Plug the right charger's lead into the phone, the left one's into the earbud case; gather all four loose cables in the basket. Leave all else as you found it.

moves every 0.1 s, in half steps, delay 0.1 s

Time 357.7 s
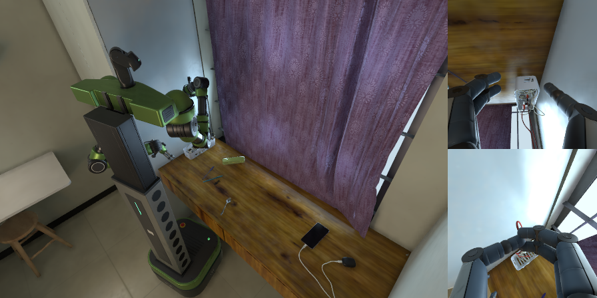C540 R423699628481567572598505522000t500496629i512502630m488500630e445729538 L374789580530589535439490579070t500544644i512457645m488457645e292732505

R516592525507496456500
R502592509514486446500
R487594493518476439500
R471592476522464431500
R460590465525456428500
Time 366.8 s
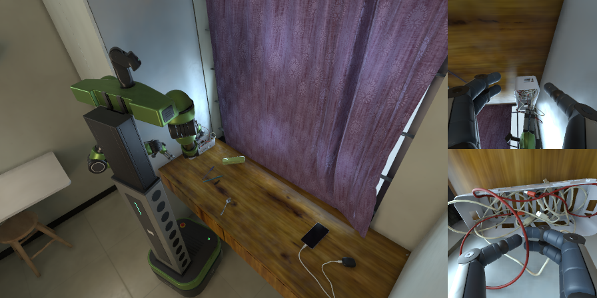C540 R420799635494597522426510433000t500492630i512508631m488508631e428737527 L374789580530589535439490579070t500544644i512457645m488457645e292732505

Rt500504498i500497499m500497499
Rt500506496i500495497m500495497
Rt500508495i500494497m500494497
Rt500506496
hold
Rt500505497i500496498m500496498
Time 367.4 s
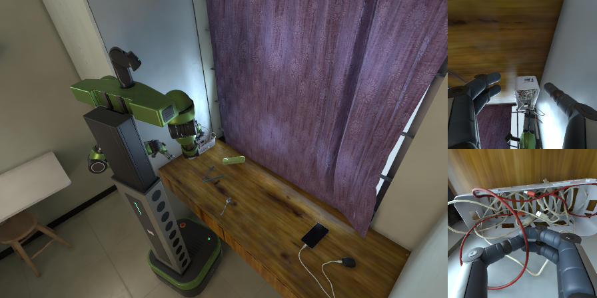C540 R420799635494597522426510433000t500497627i512504629m488504629e428737527 L374789580530589535439490579070t500544644i512457645m488457645e292732505

hold
R500496494498500501500
R494496490
R489494480493500504500
R479494470490498508500
R472494457485498510500
R466498448480498513500
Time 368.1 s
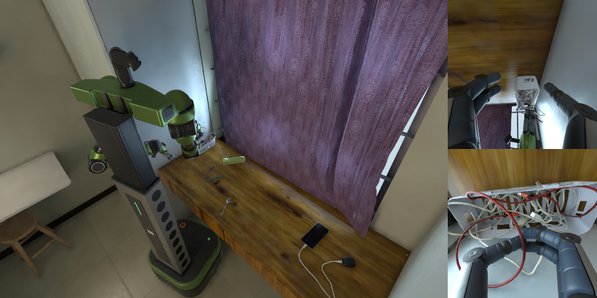C540 R418798632491598517426505433000t500497627i512504629m488504629e428737526 L374789580530589535439490579070t500544644i512457645m488457645e292732505

R461502444476498514500
R461510444473498516500
R462522449473498516500
R466536456475498516500
R472546466478498513500
